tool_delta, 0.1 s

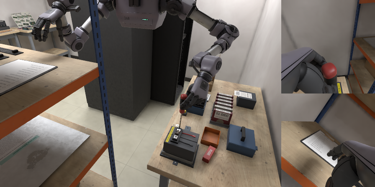R -407 212 833, -11 97 -23, -33 -26 -91, 96, tips 15 -12 123, 26 105 124, 5 106 125, -16 106 122, -40 102 103. L 203 469 684, -49 87 8, 18 1 98, 24, tips 15 -26 124, 22 -66 125, 5 -65 125, -12 -43 56, -28 -41 51. Base. Camera 755, 0 52 85, 100 0 0

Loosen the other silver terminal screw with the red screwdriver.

R500500500 L500497498485500526485t504462484i499520493m500517492r500500500l500500500 B500500500
